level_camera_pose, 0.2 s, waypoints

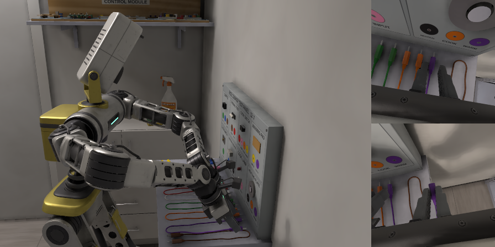R 155 608 833, 57 82 6, 11 0 -99, 11. L 164 631 960, 57 82 7, 11 0 -99, 20. Base. Camera 685, 0 32 95, 100 -1 0
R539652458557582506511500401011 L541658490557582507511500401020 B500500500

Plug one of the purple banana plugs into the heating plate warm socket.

R539652458557582506511500401000 L544663491557582506510500401020
